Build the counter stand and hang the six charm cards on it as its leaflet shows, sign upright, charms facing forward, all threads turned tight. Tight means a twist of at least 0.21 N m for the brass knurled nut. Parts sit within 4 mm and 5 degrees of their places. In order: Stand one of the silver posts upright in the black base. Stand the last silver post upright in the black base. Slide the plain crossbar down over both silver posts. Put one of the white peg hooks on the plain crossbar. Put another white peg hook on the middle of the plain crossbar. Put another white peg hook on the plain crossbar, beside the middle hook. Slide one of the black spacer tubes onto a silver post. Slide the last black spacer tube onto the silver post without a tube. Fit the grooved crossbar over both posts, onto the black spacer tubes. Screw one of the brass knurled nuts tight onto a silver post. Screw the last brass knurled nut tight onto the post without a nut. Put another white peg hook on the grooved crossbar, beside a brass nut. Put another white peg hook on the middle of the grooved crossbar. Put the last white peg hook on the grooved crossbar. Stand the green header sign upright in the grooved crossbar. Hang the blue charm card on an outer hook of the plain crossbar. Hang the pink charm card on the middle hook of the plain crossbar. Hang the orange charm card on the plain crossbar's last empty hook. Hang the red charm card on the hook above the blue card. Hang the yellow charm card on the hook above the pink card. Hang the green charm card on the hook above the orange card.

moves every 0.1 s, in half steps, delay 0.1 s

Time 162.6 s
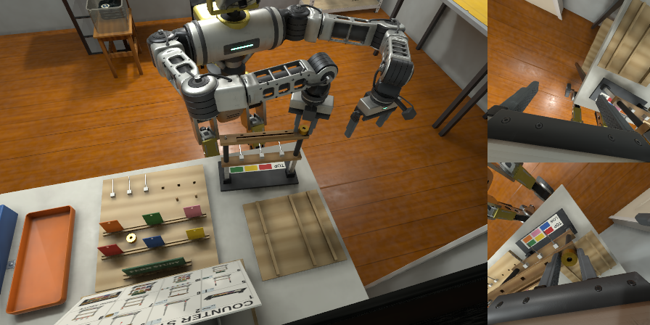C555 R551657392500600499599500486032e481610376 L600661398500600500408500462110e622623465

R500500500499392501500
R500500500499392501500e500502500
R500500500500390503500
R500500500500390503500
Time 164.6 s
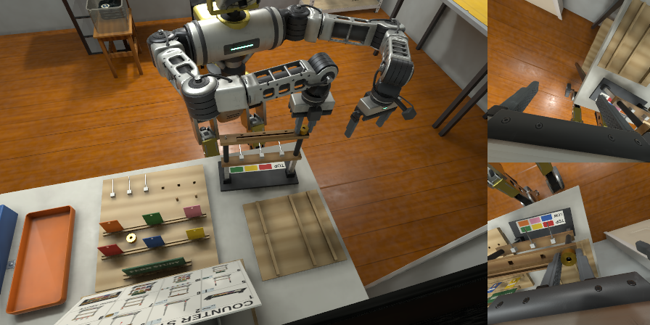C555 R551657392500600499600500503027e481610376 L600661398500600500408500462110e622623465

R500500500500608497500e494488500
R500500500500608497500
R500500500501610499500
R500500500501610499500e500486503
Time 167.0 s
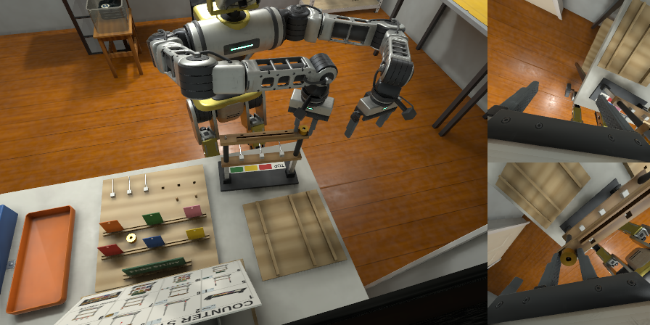C555 R551657392501600499403501524032e480598379 L600661397500600500408500462110e622623465

R500500500500390500500e501518493
R500500500500390500500
R500500500499390501500
R500500500499390501500e504510498
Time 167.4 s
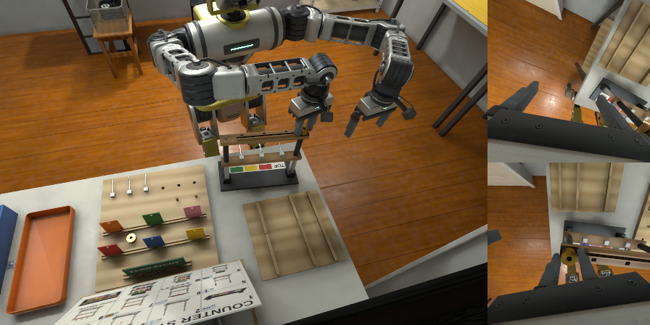C555 R551657392501600499416500446032e480602377 L600661398500600500408500462110e622623465

R500500500499392501500
R500498500499392501500
R500500500499390501500
R500502500499390501500e500510497
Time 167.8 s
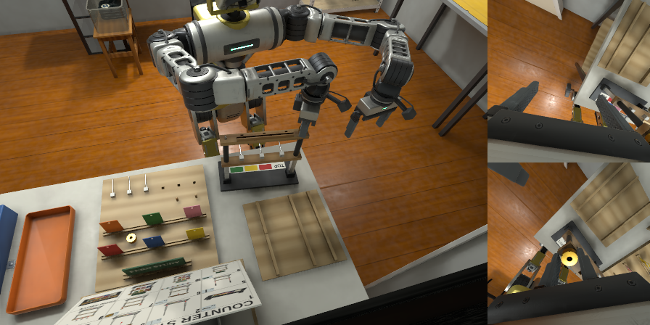C555 R551657392501600499481499402032e480605377 L600661398500600500408500462110e622623465

R500500500499390501500
R500500500499392501500
R500500500500392503500
R500500500500390503500e500504500
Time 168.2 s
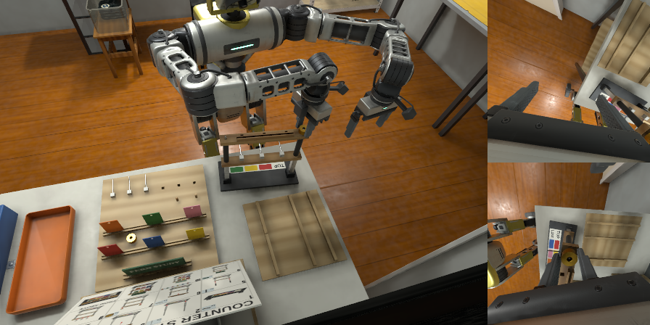C555 R551657392501600499558498419032e481608376 L600661398500600500408500462110e622623465

R500500500499390501500
R500500500500390500500
R500500500500390500500
R500500500499390501500
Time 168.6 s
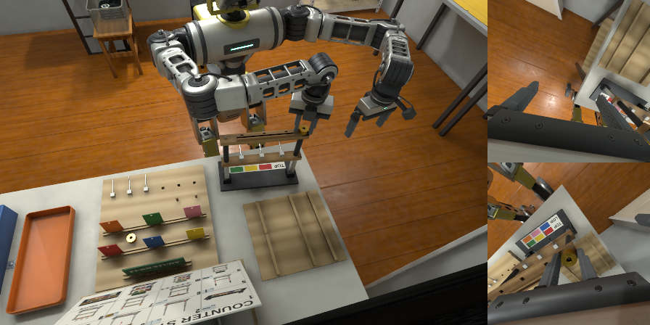C555 R551657392500600499599500487032e481610376 L600661398500600500408500462110e622623465

R500500500499392501500e500502500
R500500500499392501500
R500498500499390501500
R500500500500390500500
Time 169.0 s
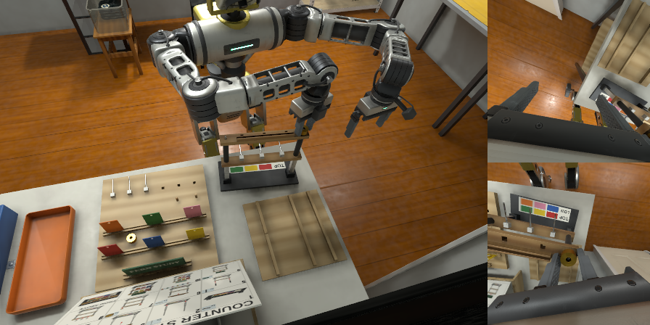C555 R551657392500600499578501562032e481612376 L600661398500600500408500462110e622623465

R500500500501390501500e499504499
R500500500499398501500
R500500500499436501500
R500500500500476500500
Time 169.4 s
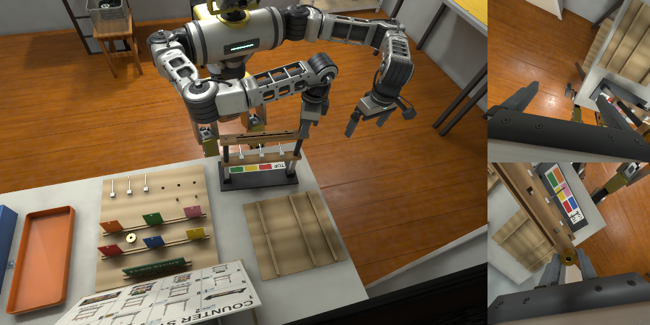C555 R551657392500600499510501599032e482613375 L600661397500600500408500462110e622622465

hold
hold
R500500500500546500490
R500500500500590500500
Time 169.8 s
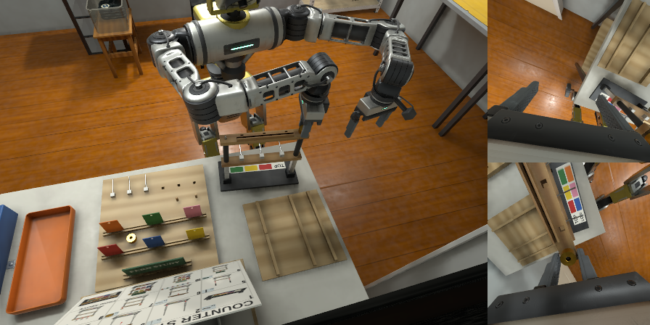C555 R551657392501600499499501600032e482613375 L600661398500600500408500462110e622623465

R500500500501608499500e497492500
R500500500501610499500
R500500500499610499492
R500500500499610499500e499490501
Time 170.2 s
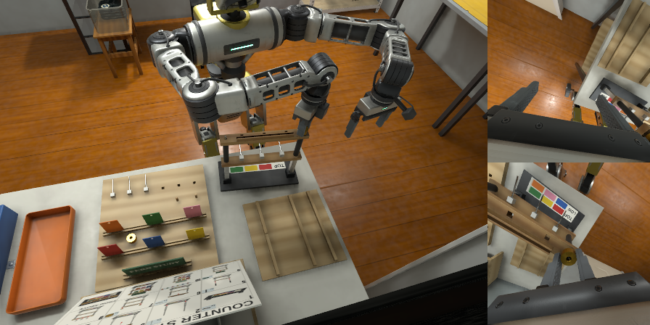C555 R551657392500600499566501575027e481612375 L600661398500600500408500462110e622623465

R500500500501610499500
R500500500501610499500e499488501
R500500500500610497500
R500500500500610497500
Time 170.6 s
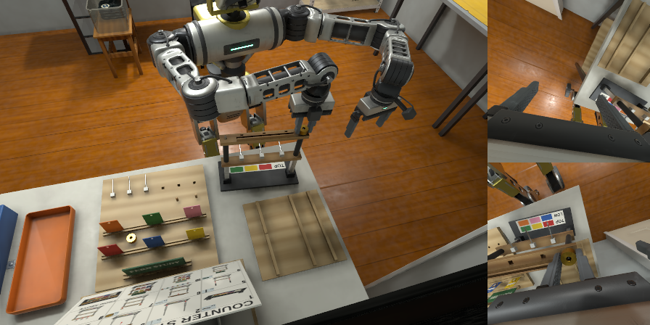C555 R551657392500600499600500504027e481610376 L600661398500600500408500462110e622623465

R500500500501608499500e499490501
R501500501501608499500
R501500501500610497500
R500500500500610497500e499488501
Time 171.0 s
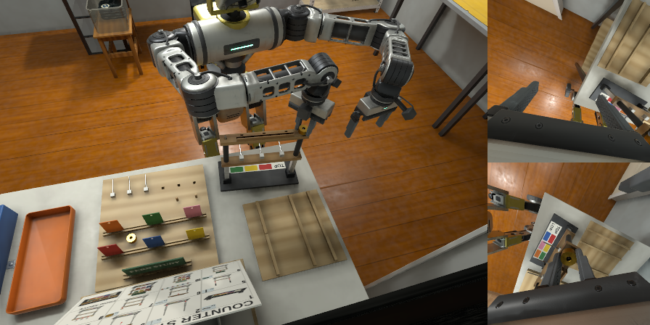C555 R551657392500600499572499430027e481608376 L600661398500600500408500462110e622623465

R500502500500610497500
R500502500500610497500
R500502500500610500500e499486504
R501502499500610500500
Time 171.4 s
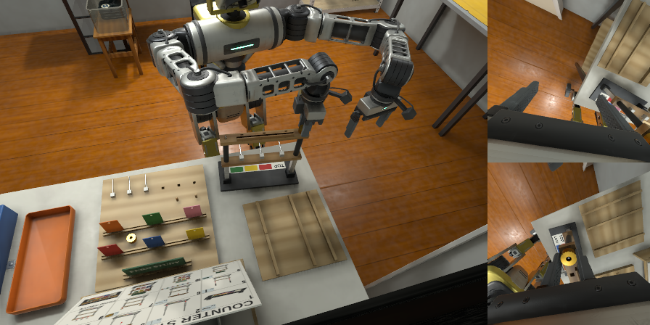C555 R551657392501600498499498400027e480606376 L600661398500600500408500462110e622623465

R500502500501610499500
R500502500500610497500e497484503
R500502500500608497500
R500502500500608500500
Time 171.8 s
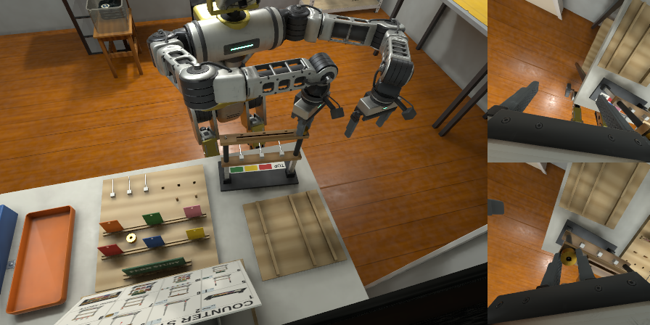C555 R551657392500600499426499432027e480603377 L600661398500600500408500462110e622623465

R500500500501610499500e497482506
R500502500501610499500
R500502500501610499500
R500500500500610497500e500480508
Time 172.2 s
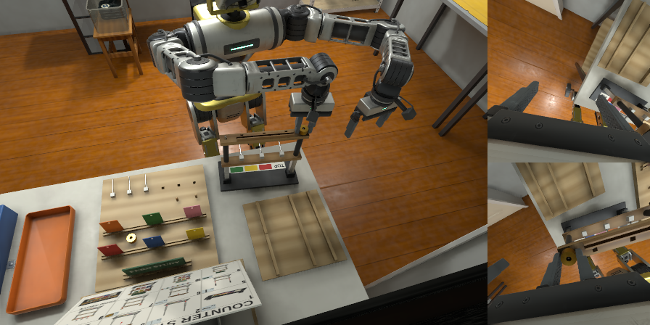C555 R551657392500600499400500507027e480599378 L600661398500600500408500462110e622623465

R500502500500610497500
R500500500499594499510
R500500500500518500505
R501500499500438500500e501508496
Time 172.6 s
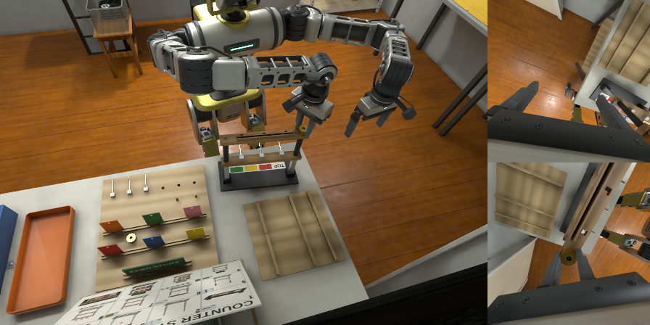C555 R551657392500600499433501574036e480596380 L600661398500600500408500462110e622623465

R500500500500400500500
R500500500499392501500
R500500500499390501500e501518493
R500500500500390503500
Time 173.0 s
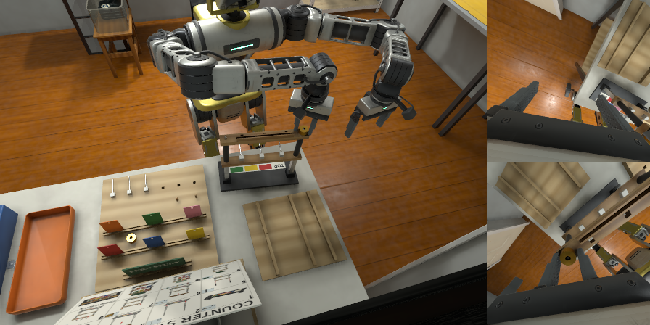C555 R551657392500600499403501524032e480599379 L600661398500600500408500462110e622623465

R500500500500390503500
R500500500500390500500e501514496
R500500500500390500500
R500498500499392501500
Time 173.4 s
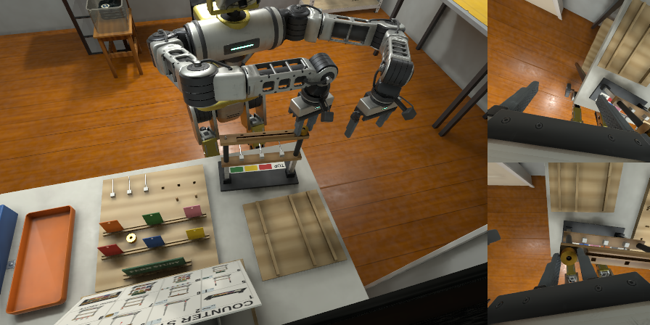C555 R551657392500600499416500446032e480603377 L600661398500600500408500462110e622623465

R500500500499392501500e503512497
R500500500499390501500
R500500500500390503500
R500500500500390503500e504512498
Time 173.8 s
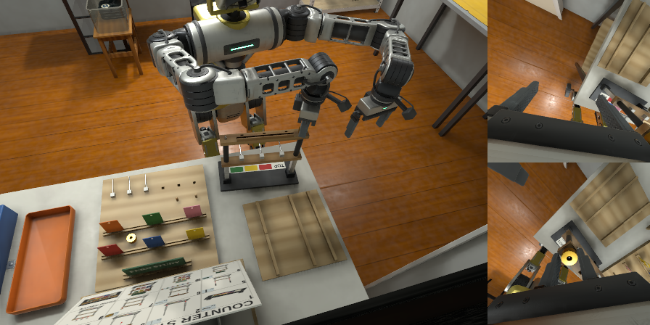C555 R551657392501600498482498402032e480605377 L600661398500600500408500462110e622623465

R500500500499390501500
R500500500499390501500
R500500500500392500500e501508499
R500500500499392501500
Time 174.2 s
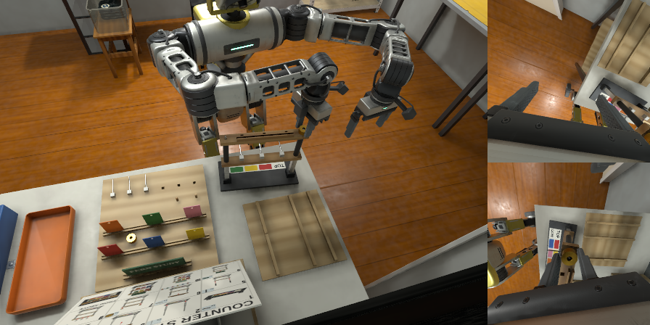C555 R551657392500600498559498419032e481608376 L600661398500600500408500462110e622623465

R500500500499390501500
R500500500500390503500
R500500500500390503500e503506500
R500500500499390501500
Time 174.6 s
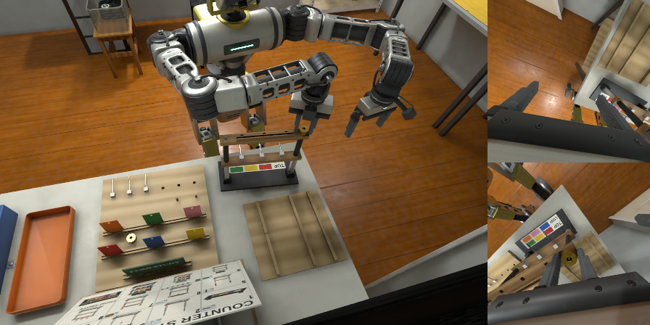C555 R551657392500600499599500487032e481611376 L600661398500600500408500462110e622623465

R500500500500390500500
R500500500500392500500e501508499
R500500500499392501500
R500500500499390501500
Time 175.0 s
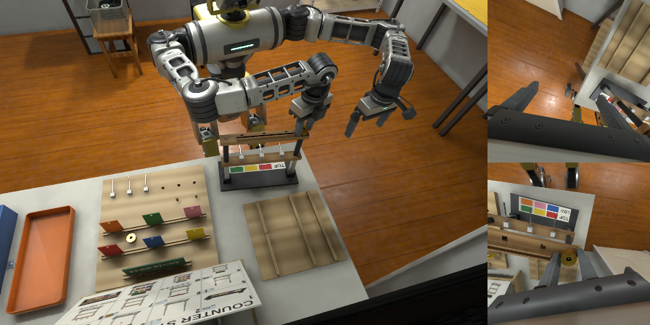C555 R551657392501600499578500563032e481612375 L600661398500600500408500462110e622623465

R500500500500390503500e500504500
R500500500500398503500
R500500500500436500500
R500500500500476500500
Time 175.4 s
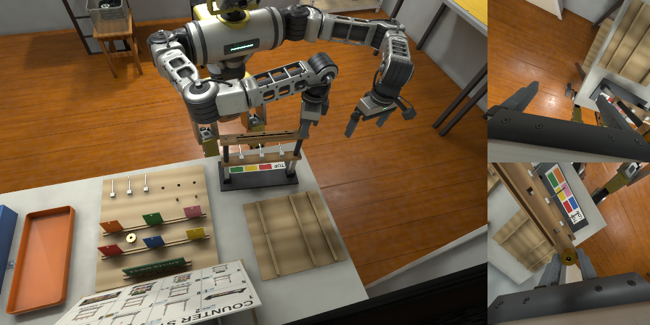C555 R551657392500600498510502599032e482613375 L600661398500600500408500462110e622623465

R500500500
hold
R500500500500508500490
R500500500501546499500
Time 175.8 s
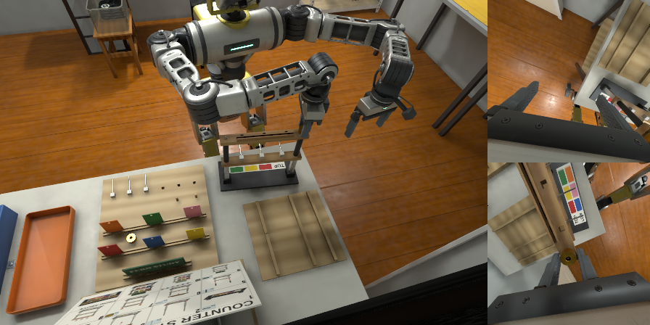C555 R551657392500600498499502600032e482614375 L600661398500600500408500462110e622623465

R500500500500586497500e496494499
R500500500500606497500
R500500500501608499492e497492500
R500500500501610499500
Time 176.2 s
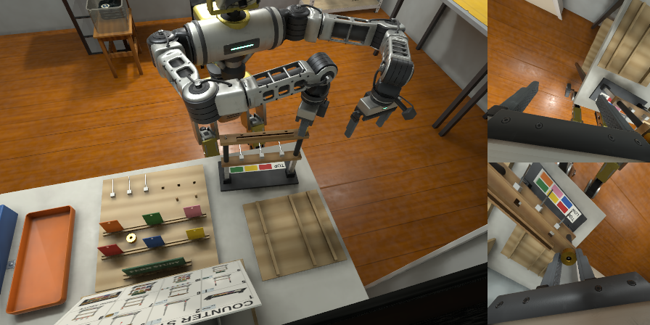C555 R551657392501600498550501587027e481613375 L600661398500600500408500462110e622622465

R500500500501610499500
R500500500501610499500e499488501
R500500500500610497500
R500500500499610499500
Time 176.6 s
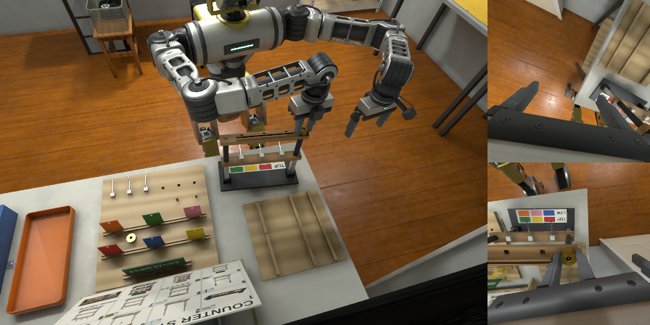C555 R551657392500600499597500524027e481611376 L600661398500600500408500462110e622623465

R500500500501608499500
R500500500501608499500e499488501
R500500500500610497500
R500500500499610499500
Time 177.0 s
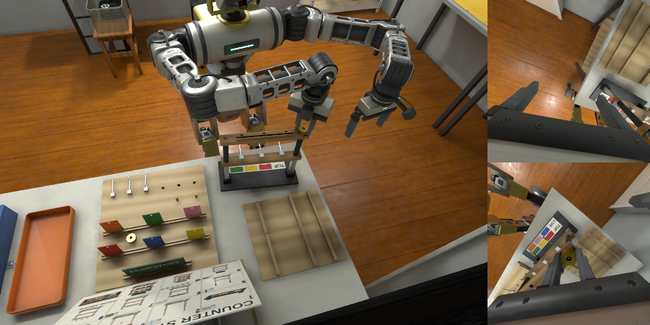C555 R551657392500600499584499446027e481609376 L600661398500600500408500462110e622623465

R501500499500610497500e500488503
R501500499500610497500
R500500500500610497500
R500500500499610499500e497486503
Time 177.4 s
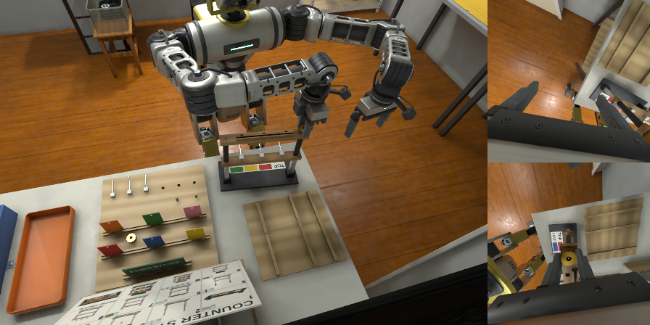C555 R551657392500600498519498402027e481607376 L600661398500600500408500462110e622623465

R500500500499610499500
R500500500500610497500
R500500500500608497500e499484504
R500500500501608499500
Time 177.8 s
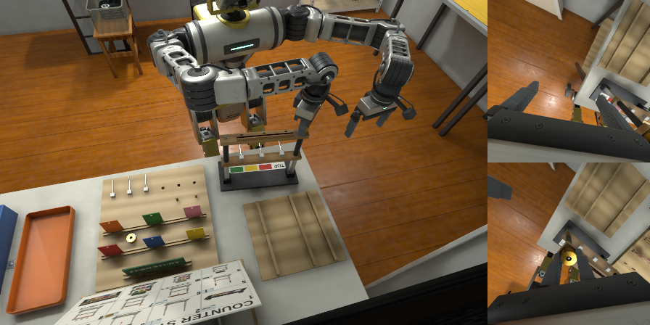C555 R551657392500600498442499419027e480605377 L600661398500600500408500462110e622623465

R500500500501610499500
R500500500501610499500e500482506
R500500500500610497500
R500500500500610497500
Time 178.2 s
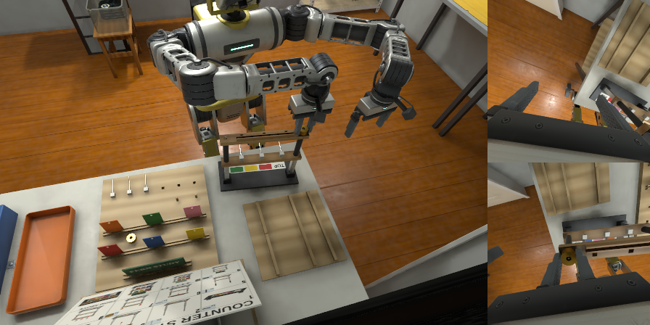C555 R551657392500600499401500486027e480601378 L600661398500600500408500462110e622623465

R501500501501610499500e500480508
R501500501501610499500
R500500500499594499510
R500500500499520499505
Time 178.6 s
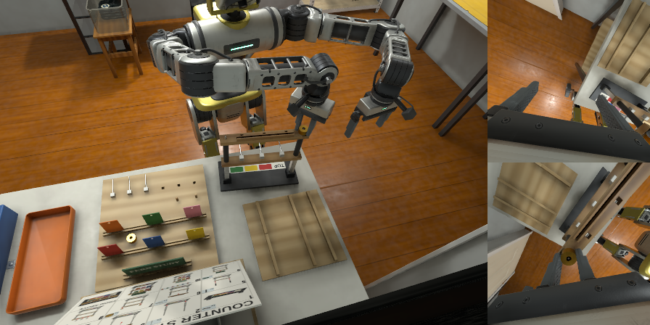C555 R551657392500600499422500563027e480597380 L600661398500600500408500462110e622623465

R500500500500440500500
R500500500500400500500e501516493
R500500500499392501500
R500500500499392501500
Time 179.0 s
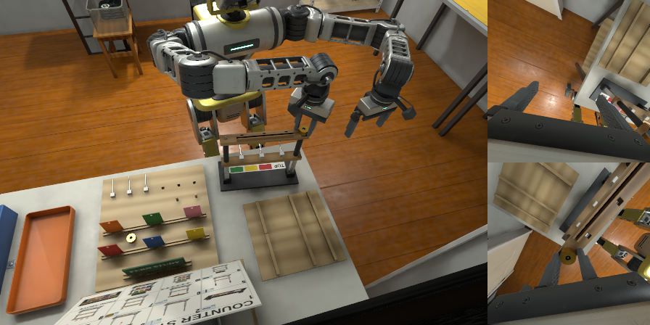C555 R551657392500600499410501543032e480598379 L600661398500600500408500462110e622623465

R500502500500392503500e504516496
R500500497500392503500
R500500500500392503500
R500500500499392501500e501514496
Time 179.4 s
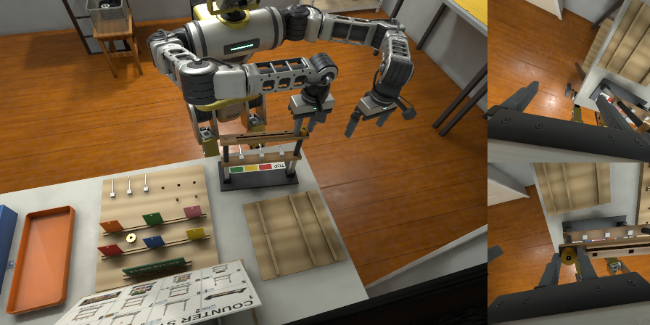C555 R551657392500600498406499465032e480602378 L600661398500600500408500462110e622623465

R500500500500392500500
R500500500501392501500
R500500500500392503500e501510499
R500500500499392501500
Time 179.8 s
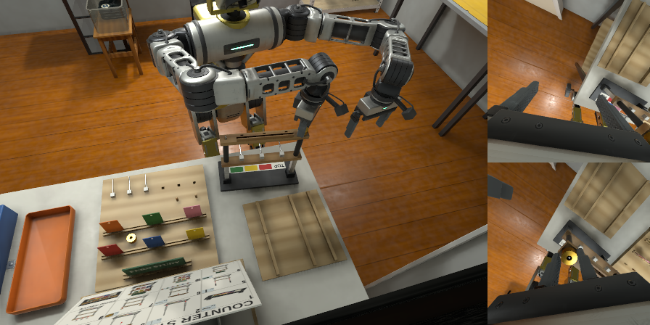C555 R551657392500600499460499409032e480606377 L600661398500600500408500462110e622623465

R500500500499392501500
R500500500499392501500e501508499
R500500500499392501500
R500500500499392501500
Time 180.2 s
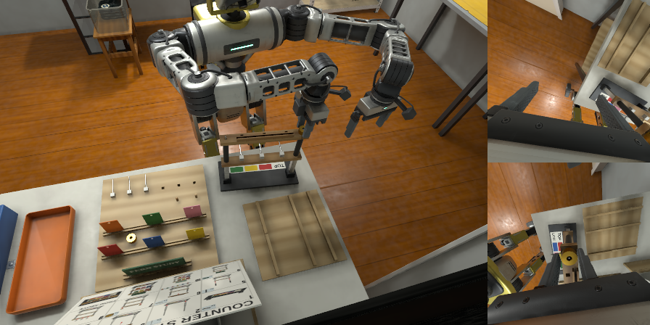C555 R551657392500600498538498407032e481608376 L600661398500600500408500462110e622623465

R500502500500392503500
R500500500500392503500e503506500
R501500501501392501500
R500500500500392500500
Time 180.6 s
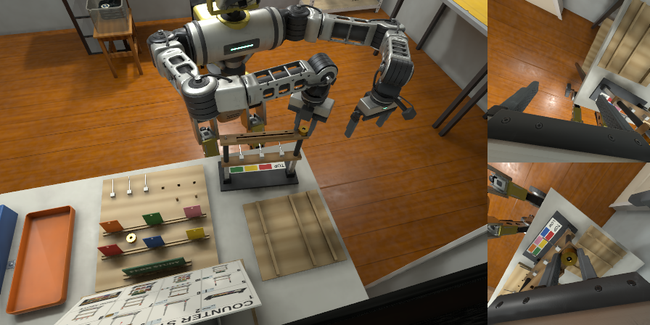C555 R551657392500600498593499463032e481610376 L600661398500600500408500462110e622623465

R500500500499392501500e499506499
R500500500499392501500
R500500500499392501500
R500500500500392503500
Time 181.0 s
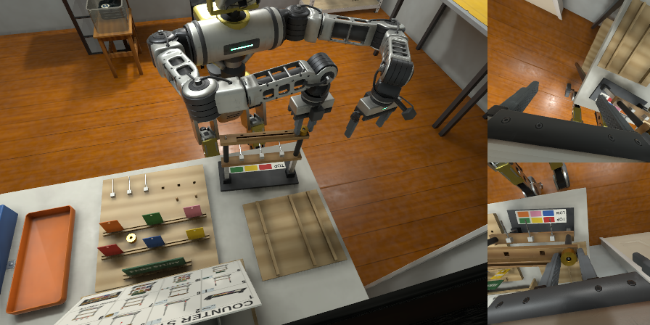C555 R551657392501600498591500540032e481612376 L600661398500600500408500462110e622623465

R500500500500392503500e500502500
R500500500500392500500
R500500500500400500500
R500500500499436501500
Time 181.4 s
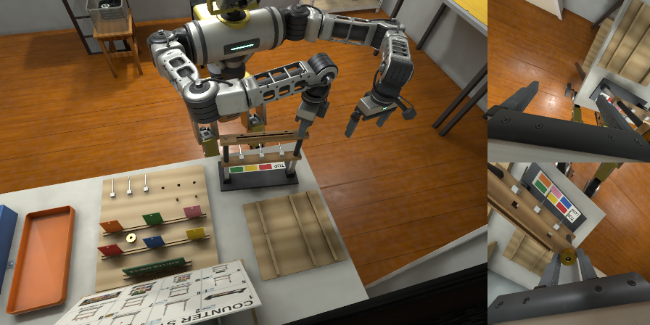C555 R551657392501600499535501594032e481613375 L600661398500600500408500462110e622622465

hold
R500500500500496500500
hold
hold
